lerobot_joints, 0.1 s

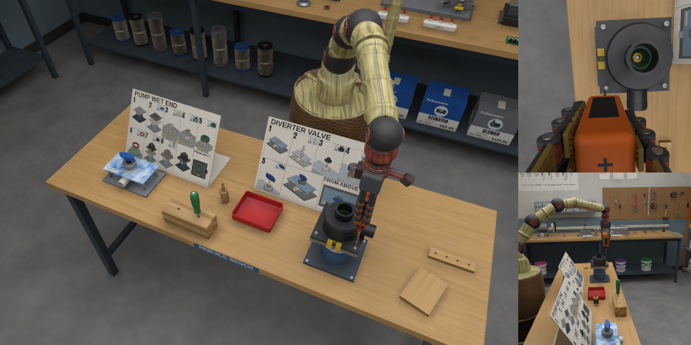R joints 0 37 12 53 0 78 113, 790 6 348, 0 0 -100, -92 39 0, 41. Torso joints 248. Base. Camera 1516 -243 1259, -69 -4 -72, -4 100 -2
{"j1.pos": -0.2, "j2.pos": 36.7, "j3.pos": 11.5, "j4.pos": 53.2, "j5.pos": 0.3, "j6.pos": 77.6, "j7.pos": 113.3, "grip.pos": 31, "t1.pos": 247.7, "forward.pos": 0.0, "left.pos": 0.0, "turn_left.pos": 0.0}

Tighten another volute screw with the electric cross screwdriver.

{"j1.pos": 0.3, "j2.pos": 33.8, "j3.pos": 10.1, "j4.pos": 53.6, "j5.pos": 0.2, "j6.pos": 81.7, "j7.pos": 112.8, "grip.pos": 22, "t1.pos": 248.2, "forward.pos": -0.2, "left.pos": 0.0, "turn_left.pos": 0.0}
